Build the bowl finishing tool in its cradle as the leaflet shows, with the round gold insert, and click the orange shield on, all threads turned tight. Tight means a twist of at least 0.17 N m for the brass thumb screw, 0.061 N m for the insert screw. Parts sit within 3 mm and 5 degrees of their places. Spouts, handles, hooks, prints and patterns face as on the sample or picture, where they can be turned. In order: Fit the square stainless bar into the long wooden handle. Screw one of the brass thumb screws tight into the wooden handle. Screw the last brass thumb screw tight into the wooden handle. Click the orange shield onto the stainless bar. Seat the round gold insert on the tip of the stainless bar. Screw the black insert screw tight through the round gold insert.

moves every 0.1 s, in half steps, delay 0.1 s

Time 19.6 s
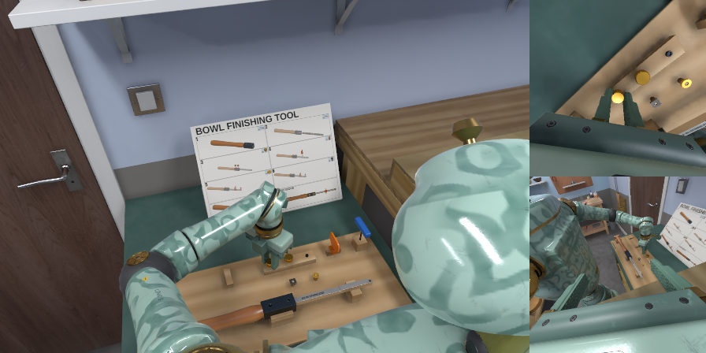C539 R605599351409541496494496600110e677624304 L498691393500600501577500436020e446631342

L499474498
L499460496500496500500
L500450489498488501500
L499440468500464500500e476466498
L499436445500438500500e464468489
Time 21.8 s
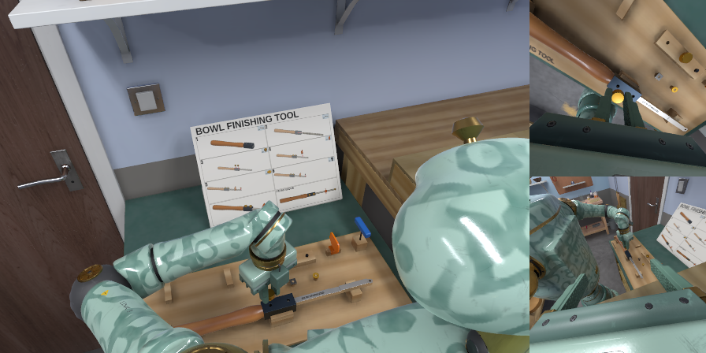C539 R605599351409541496494496600110e677624304 L498673360500600501579499561020e431626332

L500518500
L500518500e497502499
L499514498e498496501
L499510498e498494501
L500508500499498498500
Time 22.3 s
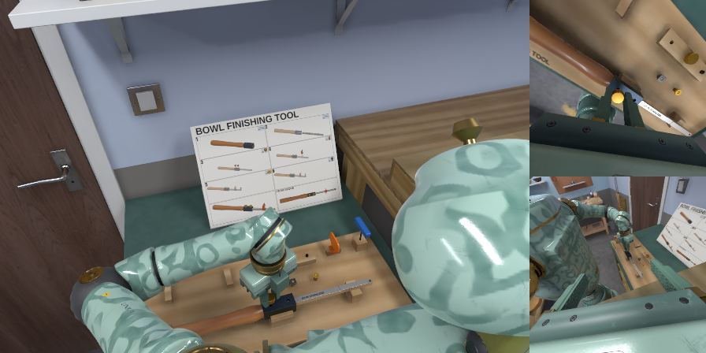C539 R605599351409541496494496600110e677624304 L498677360500600501579499561020e431627332

L500510500
L500510500500500500500
L499510498
L499506498
hold
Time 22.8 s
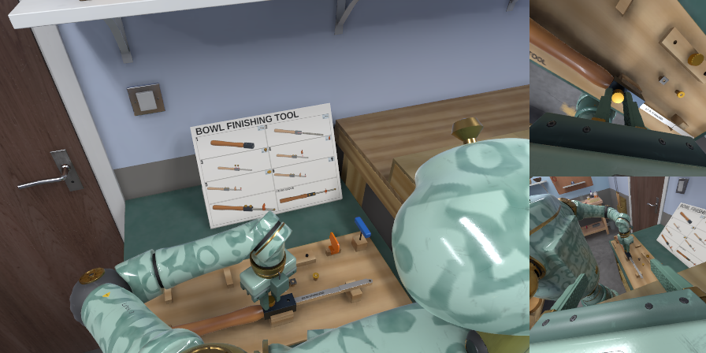C539 R605599351409541496494496600110e677624304 L498680360500600501579499562020e431628332

hold
hold
L500502500500546500500
L500502500500592500500
L500500500500614500500
